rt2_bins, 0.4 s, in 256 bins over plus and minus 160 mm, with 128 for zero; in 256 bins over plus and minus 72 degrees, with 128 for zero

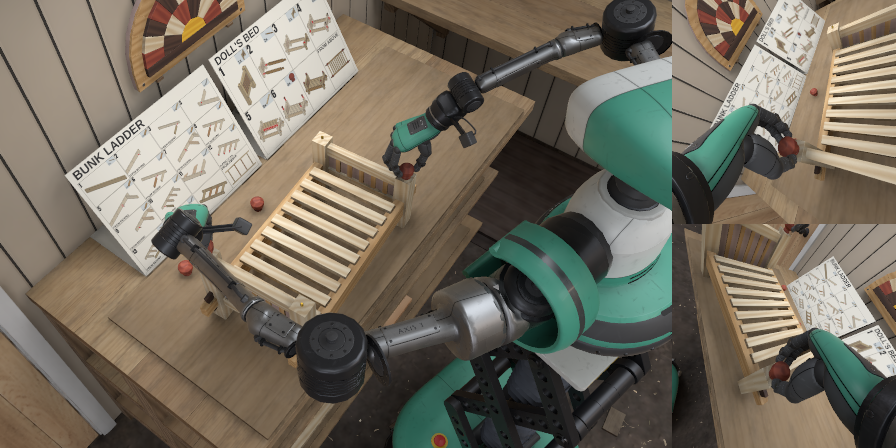R 444 10 211, 0 1 -100, 51 86 1, 25, tips 15 25 124, 24 64 125, 7 65 125, -10 43 56, -22 41 51. L 519 476 274, 1 0 -100, -85 53 -1, 24, tips 16 -25 124, 24 -64 125, 6 -64 124, -10 -43 55, -22 -42 51. Base. Camera -172 722 1320, 44 -37 -82, -64 -77 0

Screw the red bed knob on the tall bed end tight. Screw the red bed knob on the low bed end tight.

0 128 128 128 128 128 128 229 128 128 128 128 128 128 128 128 128 128 128 128 128 128 128 128 128 128 128 128 99 231 127 128 127 128 128 128 128 128 128 128 128 128 128 128 128 128 128 128
